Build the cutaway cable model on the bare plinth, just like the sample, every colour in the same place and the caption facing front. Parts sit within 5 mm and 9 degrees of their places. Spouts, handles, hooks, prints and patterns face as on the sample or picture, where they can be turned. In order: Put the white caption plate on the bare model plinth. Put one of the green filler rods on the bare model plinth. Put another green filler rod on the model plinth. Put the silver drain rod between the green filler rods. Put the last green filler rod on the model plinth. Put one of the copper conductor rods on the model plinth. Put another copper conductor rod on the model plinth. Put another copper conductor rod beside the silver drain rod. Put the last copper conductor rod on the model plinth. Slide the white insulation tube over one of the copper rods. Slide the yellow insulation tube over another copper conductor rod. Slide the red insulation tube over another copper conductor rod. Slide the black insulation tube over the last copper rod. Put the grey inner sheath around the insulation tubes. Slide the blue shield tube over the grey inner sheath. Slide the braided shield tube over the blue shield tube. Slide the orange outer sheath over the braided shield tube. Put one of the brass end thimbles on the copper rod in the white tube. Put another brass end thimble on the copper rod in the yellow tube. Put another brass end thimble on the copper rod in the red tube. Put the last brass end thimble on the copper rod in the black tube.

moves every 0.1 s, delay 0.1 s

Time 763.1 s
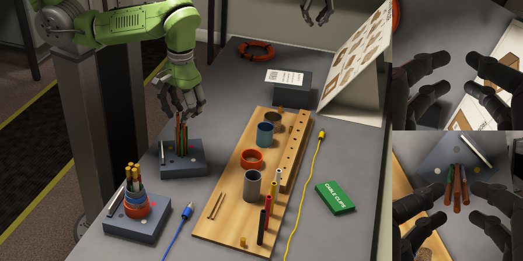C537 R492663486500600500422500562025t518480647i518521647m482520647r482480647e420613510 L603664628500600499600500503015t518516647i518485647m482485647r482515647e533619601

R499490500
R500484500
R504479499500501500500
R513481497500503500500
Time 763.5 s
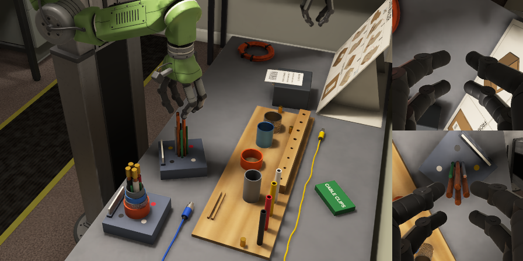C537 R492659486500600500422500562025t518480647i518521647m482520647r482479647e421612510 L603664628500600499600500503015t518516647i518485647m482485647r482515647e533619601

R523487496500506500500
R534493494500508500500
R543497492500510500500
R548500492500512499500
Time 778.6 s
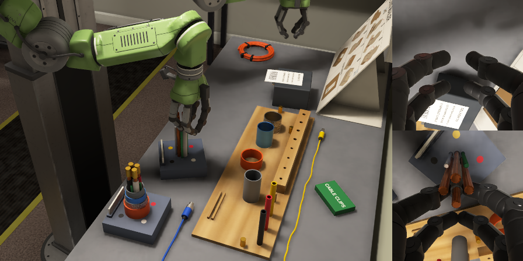C537 R497669480500600500562500578008t518487647i518512647m482507646r482493646e420613480 L578664604500600499600500503015t518516647i518485647m482485647r482515647e508620578

Rt500499500
Rt500498500i500502500m500502500r500498500
Rt500498500i500503500m500503500r500497500
Rt500494499i500507500m500508500r500492500
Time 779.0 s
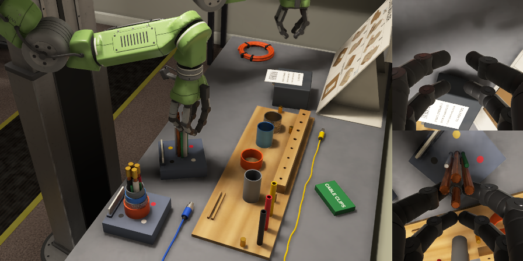C537 R497669480500600500562500578011t518485647i518512646m482508646r482492646e420613480 L578664604500600499600500503015t518516647i518485647m482485647r482515647e508620578

Rt500493499i500511500m500511500r500489500
Rt500496500i500511501
Rt500499500i500507501m500506501r500494501
Ri500500501m500503501r500497501
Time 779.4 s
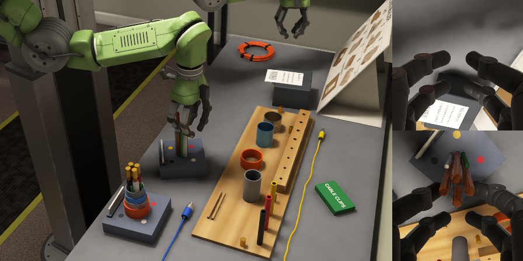C537 R497669480500600500562500578026t518479646i518521646m482517646r482483646e420613480 L578664604500600499600500503015t518516647i518485647m482485647r482515647e508620578

Ri500497500
R499498500r500499500
R499494500
R498490499
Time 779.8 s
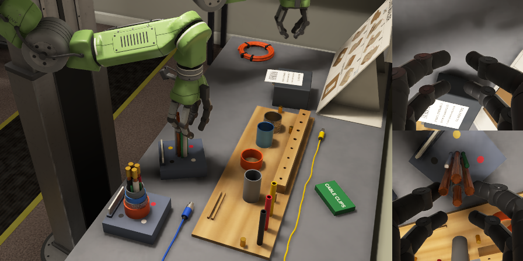C537 R497669480500600500562500578026t518479646i518522647m482520647r482480647e420613480 L578664604500600499600500503015t518516647i518485647m482485647r482515647e508620578

R499483499
R499476499
R501472498500499500500
R504473496500497500500
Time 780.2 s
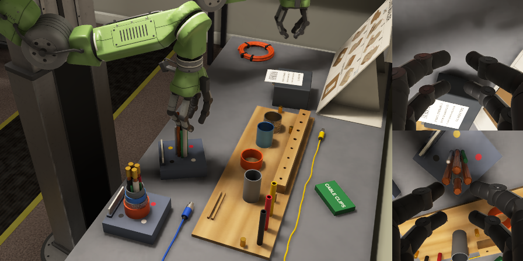C537 R497663480500600500562500578025t518479646i518521647m482520647r482480647e421611480 L578664604500600499600500503015t518516647i518485647m482485647r482515647e508620578

R511482490500494500500
R519492484500491500500
R526500478500487500500
R531504474500484500500
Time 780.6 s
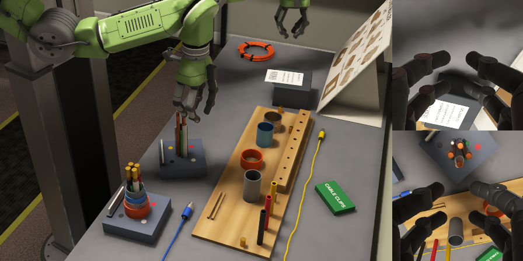C537 R501655477500600500557500582025t518479646i518521647m482520647r482480647e427608479 L578664604500600499600500503015t518516647i518485647m482485647r482515647e508620578

R534506471500483500500
R536506469500482499500
R536505469499481499500
R536505469499481499500
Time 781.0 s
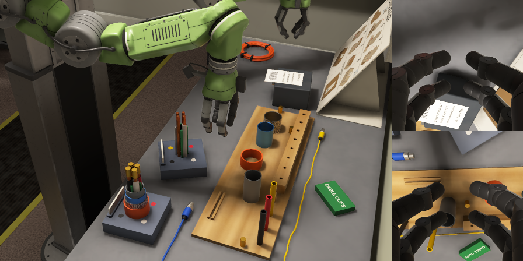C537 R515657466499600501537500593025t518479646i518521647m482520647r482480647e442608476 L578664604500600499600500503015t518516647i518485647m482485647r482515647e508620578

R536505469499481499500
R536506469500482498500
R536506470500482498500
R534506470499482499500
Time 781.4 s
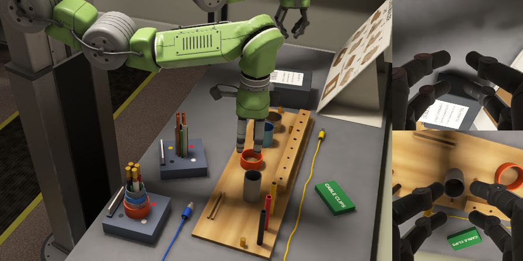C537 R530659453499600500510500599025t518479646i518521647m482520647r482480647e458605469 L578664604500600499600500503015t518516647i518485647m482485647r482515647e508620578

R530506473499484499500
R525507478499486498500
R517511485499490498500
R509515492499494499500
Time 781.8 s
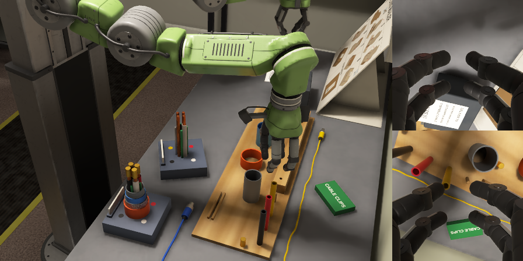C537 R546663440499600500484499599025t518479646i518521647m482520647r482480647e472599463 L578664604500600499600500503015t518516647i518485647m482485647r482515647e508620578

R503513497
R500507499
R498503499500500499500
hold
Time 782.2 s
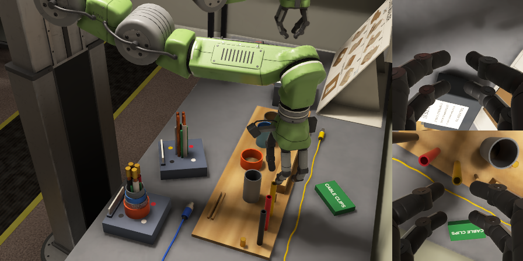C537 R549668438499600500478500598025t518479646i518521647m482520647r482480647e475598461 L578664604500600499600500503015t518516647i518485647m482485647r482515647e508620578

hold
hold
R499504500
R499509500
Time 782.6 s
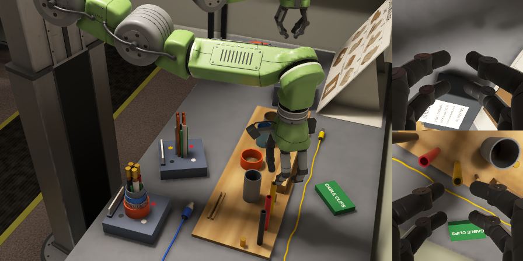C537 R549668438500600500479500598025t518479646i518521647m482520647r482480647e475598461 L578664604500600499600500503015t518516647i518485647m482485647r482515647e508620578

R498512500
R498513500
R498511500
R498508500
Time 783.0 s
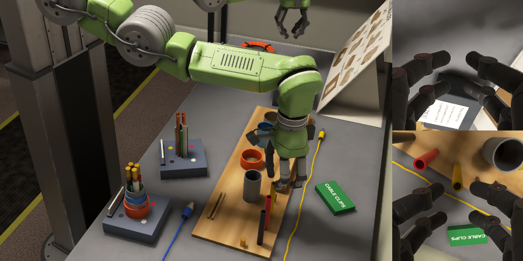C537 R549673438500600500479500598025t518479646i518521647m482520647r482480647e476599461 L578664604500600499600500503015t518516647i518485647m482485647r482515647e508620578

hold
R498501500
hold
hold
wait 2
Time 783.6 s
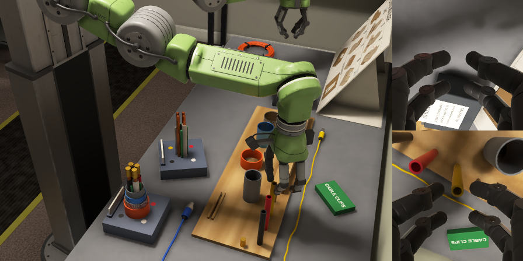C537 R549676438500600500479500598025t518479646i518521647m482520647r482480647e476599461 L578664604500600499600500503015t518516647i518485647m482485647r482515647e508620578

R498498500
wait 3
Rt500505500i500494500m500495500r500505500
hold
Rt500505500m500495500r500505500
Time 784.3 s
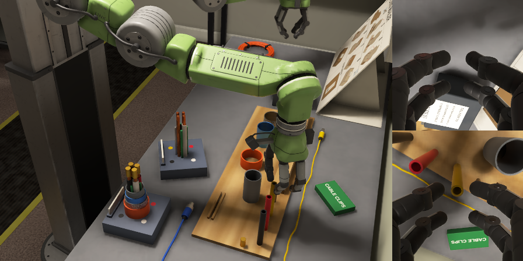C537 R549675438500600500479500598024t518480646i518520647m482519647r482480647e476599461 L578664604500600499600500503015t518516647i518485647m482485647r482515647e508620578

Rt500505500i500494500m500494500r500505500
Rt500505500i500494500m500495500r500505500
Rt500505500i500494500m500494500r500505500
Rt501500500i500499500m500494500r500505500
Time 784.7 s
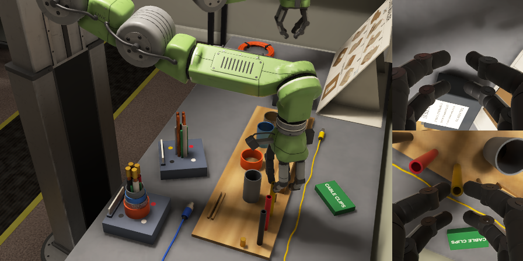C537 R549675438500600500479500598010t518487647i518513647m482513647r482487647e476599461 L578664604500600499600500503015t518516647i518485647m482485647r482515647e508620578

Rt500499500m500494500r500505500
Rm500494500r500505500
Ri500499499r500505500
Rt500505498i500492497m500495497r500504498
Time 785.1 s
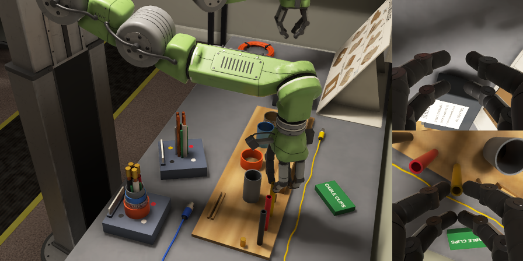C537 R549675438500600500479500598011t518486647i518513648m482506647r482492647e476599461 L578664604500600499600500503015t518516647i518485647m482485647r482515647e508620578

Rr500504497
R498497500t500506498m500495497r500505497
R498494500
R498487500
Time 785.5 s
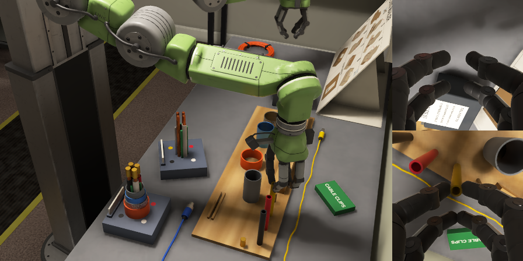C537 R549675438500600500479500598009t518487647i518511647m482505646r482493646e476599461 L578664604500600499600500503015t518516647i518485647m482485647r482515647e508620578

R499478500
R496469502500501500500
R491461505500503500500
R483459513500507500500e486503508
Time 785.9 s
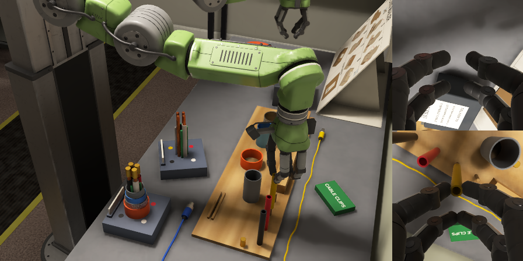C537 R548667438500600500479500598008t518487647i518511647m482505646r482493646e474598461 L578664604500600499600500503015t518516647i518485647m482485647r482515647e508620578

R473462521500512500500e479508512
R464469528501517501500
R459475532501519501500
R457479534501520501500
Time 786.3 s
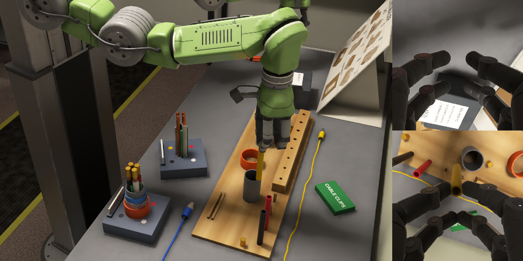C537 R539651446501600499495501600008t518487647i518511647m482505646r482493646e464601466 L578664604500600499600500503015t518516647i518485647m482485647r482515647e508619578

R457480534501520501500
R457480534501520501500
R457481534501520502500
R457481534501519502500
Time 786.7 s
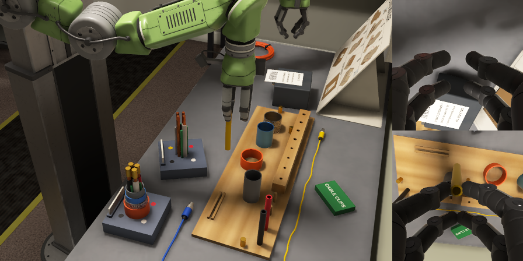C537 R521642460502600499523500597008t518487647i518511647m482505646r482493646e447601474 L578664604500600499600500503015t518516647i518485647m482485647r482515647e508619578

R458482532501519501500
R462484529501517501500e467491508
R468488525501515501500e475497506
R474493520501512501500e481500504
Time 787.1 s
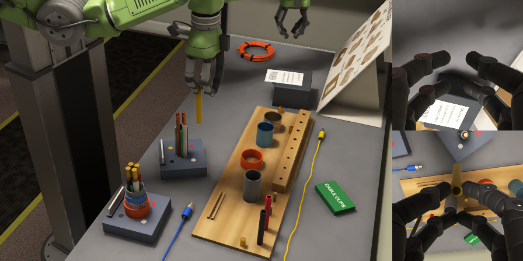C537 R505635474501600499548500588008t518487647i518511647m482505646r482493646e431597479 L578664604500600499600500503015t518516647i518485647m482485647r482515647e508619578

R480498516501509502500e485501502
R485501511500506502500
R489501507500504501500
R493500504501503500500
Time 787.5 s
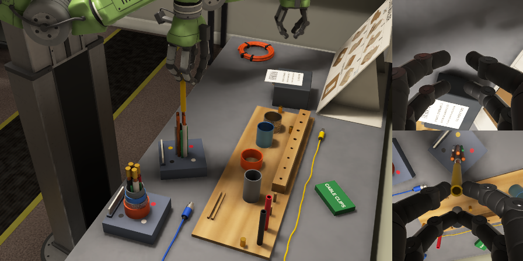C537 R496633481500600499560500580008t518487647i518511647m482505646r482493646e424597480 L578664604500600499600500503015t518516647i518485647m482485647r482515647e508619578

R496500502
hold
R498500500
hold
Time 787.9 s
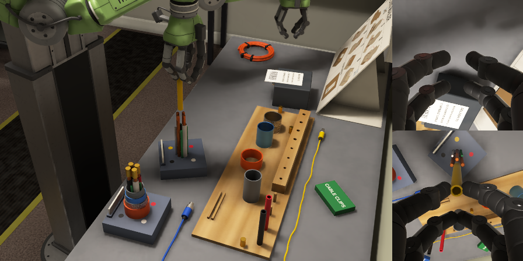C537 R495633482500600500562500578008t518487647i518511647m482505646r482493646e422597480 L578664604500600499600500503015t518516647i518485647m482485647r482515647e508619578

Ri499493498
Ri499493498
R497501501i499493498
R495503502i499493497
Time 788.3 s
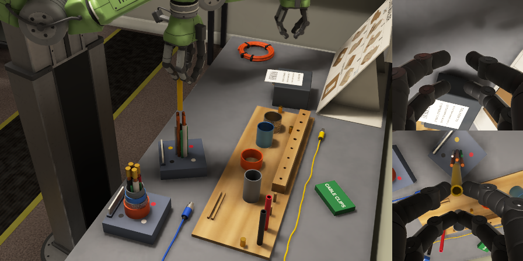C537 R495633482500600500562500579008t518487647i518512647m482505646r482493646e422597480 L578664604500600499600500503015t518516647i518485647m482485647r482515647e508619578

R494504503i499493497
R494504503i499493497
R495505502i499493498
R497506501i498493498
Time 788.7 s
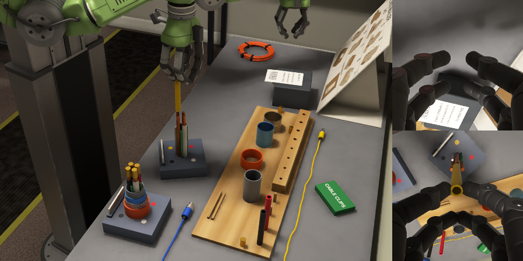C537 R493635483500600500562500579008t518487647i518512647m482505646r482493646e420598480 L578664604500600499600500503015t518516647i518485647m482485647r482515647e508619578

R499506500i498493498
R499507500i498493497
R498508500i498493497
R498511500i498493497
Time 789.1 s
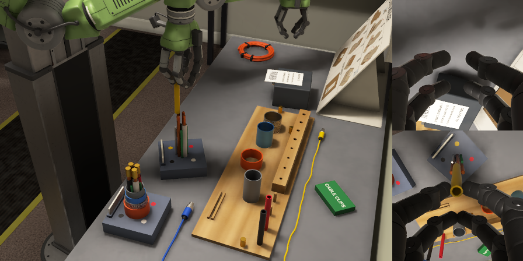C537 R493637484500600500562500579008t518487647i518511647m482505646r482493646e420600480 L578664604500600499600500503015t518516647i518485647m482485647r482515647e508619578

R498514501499500500500i498493497
R498519501i498493497
R498523500i498493497
R498527499i498493498e495513500
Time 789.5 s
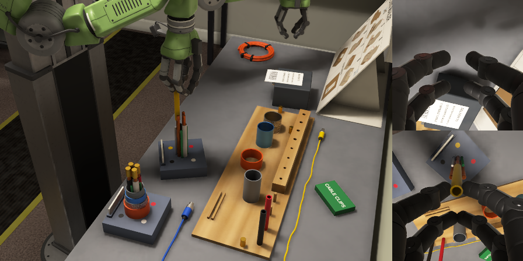C537 R493644484500600499562501579008t518487647i518512647m482505646r482493646e419604480 L578664604500600499600500503015t518516647i518485647m482485647r482515647e508619578

R498530500i498493498
R498531500i498493498
R498529500i498493497
R498526500i498493497
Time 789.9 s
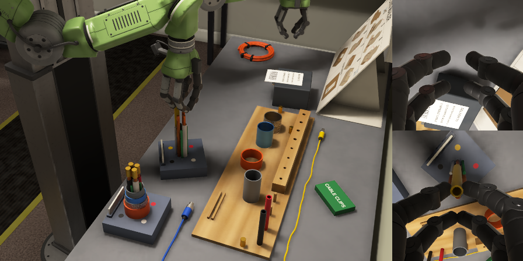C537 R493656484499600499562501579008t518487647i518512647m482505646r482493646e418610480 L578664604500600499600500503015t518516647i518485647m482485647r482515647e508619578

R498522500i498493497
R498518500i498493497
R498514500i498493497
R499509500i498493497
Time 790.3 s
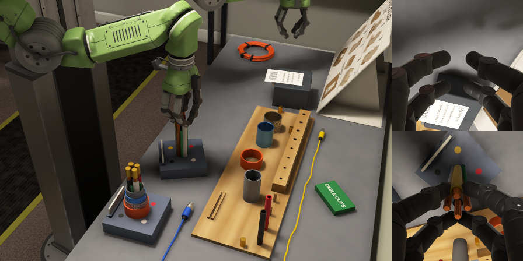C537 R492665484499600499562501579008t518487647i518512647m482505646r482493646e416614480 L578664604500600499600500503015t518516647i518485647m482485647r482515647e508619578

R499505499i498493498
Ri498493498
R498500500i498493498
Ri498493497
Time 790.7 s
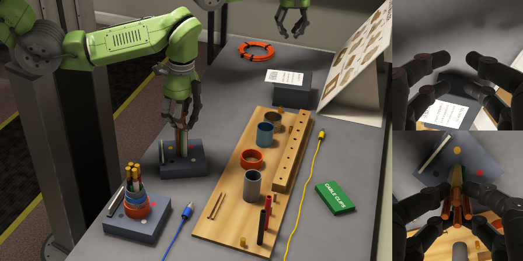C537 R493669484500600499562501579008t518487647i518512647m482505646r482493646e416615480 L578664604500600499600500503015t518516647i518485647m482485647r482515647e508619578

Ri498493497
Ri498494498m500496498r500504498
Rt500502499i499498499m500498499r500502499
Rt500499500i500501500m500501500r500499500
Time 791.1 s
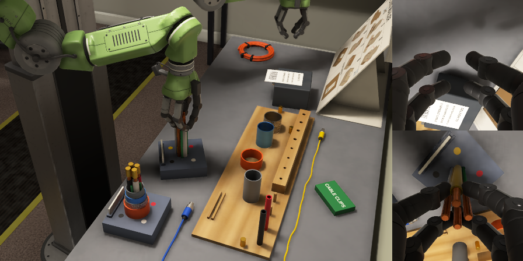C537 R492669484500600499562501579008t518487647i518511647m482505646r482493646e416615480 L578664604500600499600500503015t518516647i518485647m482485647r482515647e508619578

Ri500501500
Rt500498500i500502500m500502500r500498500
Rt500498500i500503500m500503500r500497500
Rt500495500i500505500m500505500r500495500
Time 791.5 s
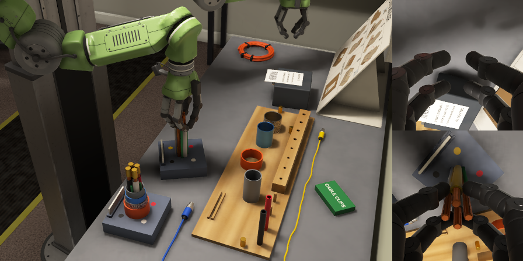C537 R492669484500600499562501579012t518485647i518513647m482507646r482491646e416615480 L578664604500600499600500503015t518516647i518485647m482485647r482515647e508619578

Rt500493500i500510500m500513500r500489500
Rt500495500i500510500
Rt500498500i500505500
Ri500501500
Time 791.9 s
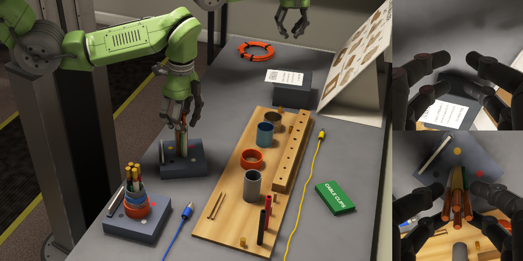C537 R492669484500600499562501579027t518479647i518522647m482518646r482482646e416615480 L578664604500600499600500503015t518516647i518485647m482485647r482515647e508619578

Ri500498500
R499499500
R499495500
R499491500
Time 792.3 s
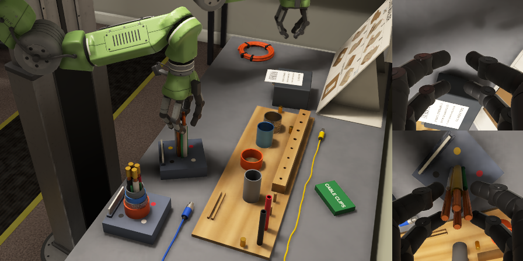C537 R492669484500600499562501579026t518479647i518521647m482520646r482480646e416615480 L578664604500600499600500503015t518516647i518485647m482485647r482515647e508619578

R499483499
R499475499
R501470497500499500500
R504471494500497500500
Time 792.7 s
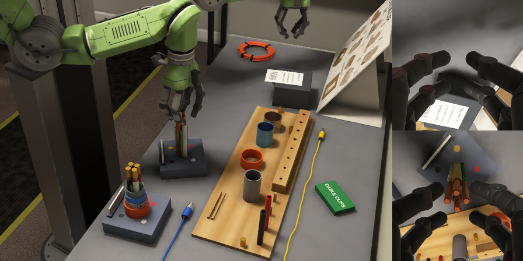C537 R493661484500600499562500579026t518479647i518521647m482521646r482480646e416612480 L578664604500600499600500503015t518516647i518485647m482485647r482515647e508619578

R511480486500493500500
R518491479500490500500
R526499471500486500500
R532504465500483500500
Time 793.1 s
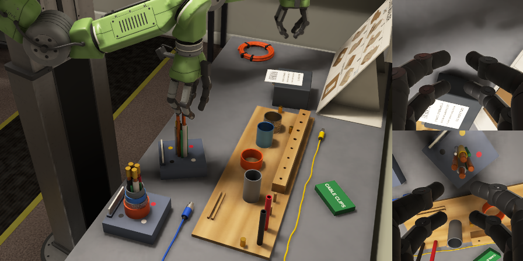C537 R497654479500600500555500584026t518479647i518521647m482521646r482480646e422609480 L578664604500600499600500503015t518516647i518485647m482485647r482515647e508619578

R535506461500482500500
R536506460500481500500e540506488 Le500499500
R536506460499480499500
R535506460499480499500
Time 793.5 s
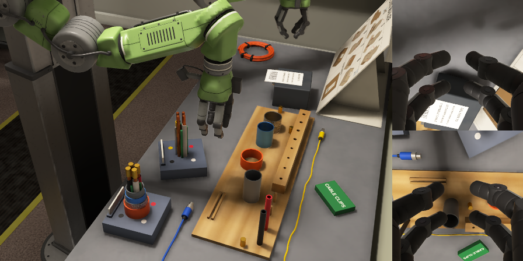C537 R512656463499600501531500595026t518479647i518521647m482521646r482480646e438611476 L578664604500600499600500503015t518516647i518485647m482485647r482515647e508619578

R535506461499481499500
R535506460499481499500
R535506460499480498500
R534506461500480498500
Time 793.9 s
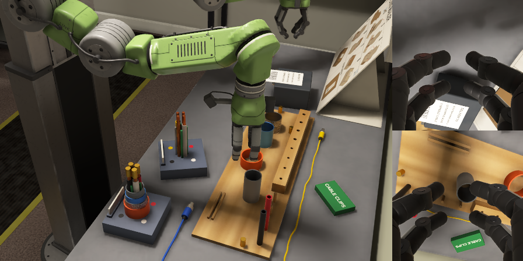C537 R529660445499600500500500600026t518479647i518521647m482521646r482480646e455609468 L578664604500600499600500503015t518516647i518485647m482485647r482515647e508619578

R531506464500482499500
R527507469499485499500
R519511477499489498500
R511515486499493498500
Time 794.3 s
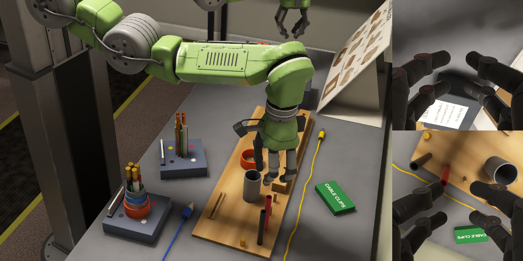C537 R542663430499600501476499597026t518479647i518521647m482521646r482480646e469602459 L578664604500600499600500503015t518516647i518485647m482485647r482515647e508619578

R504514494
R500509498499499499500
R499504500
hold
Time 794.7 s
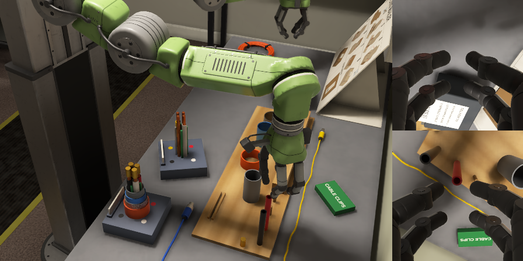C537 R544668428500600500471500596026t518479647i518521647m482521646r482480646e473600457 L578664604500600499600500503015t518516647i518485647m482485647r482515647e508619578

hold
hold
R498504500
R498509500
R498513499
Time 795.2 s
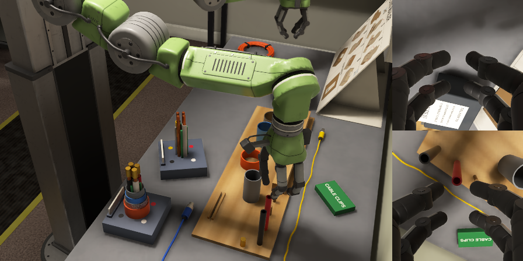C537 R545669428500600500471500596026t518479647i518521647m482521646r482480646e472600457 L578664604500600499600500503015t518516647i518485647m482485647r482515647e508619578

R499513499
R499511500
R498508500
R498504500
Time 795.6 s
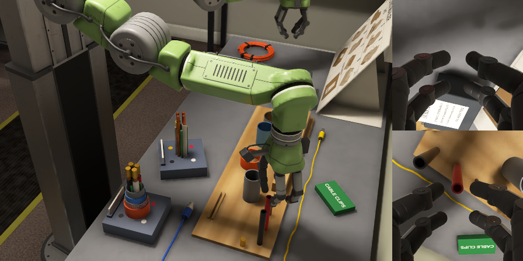C537 R545674428500600500471500596026t518479647i518521647m482521646r482480646e473600456 L578664604500600499600500503015t518516647i518485647m482485647r482515647e508619578

hold
hold
hold
Rt500506500i500495500m500495500r500504500
hold
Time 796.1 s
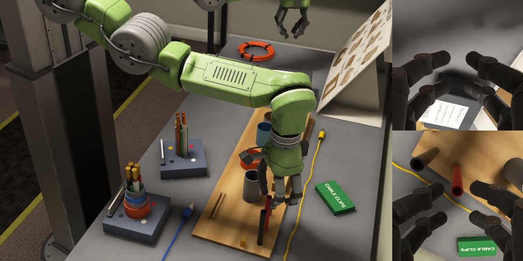C537 R544675428500600500471500596025t518479647i518521647m482520646r482480646e473600456 L578664604500600499600500503015t518516647i518485647m482485647r482515647e508619578

Rt500506500i500495500r500504500
Rt500506500i500494500m500495500r500504500
Rt500506500i500495500m500495500r500504500
Rt500506499i500494499r500504500
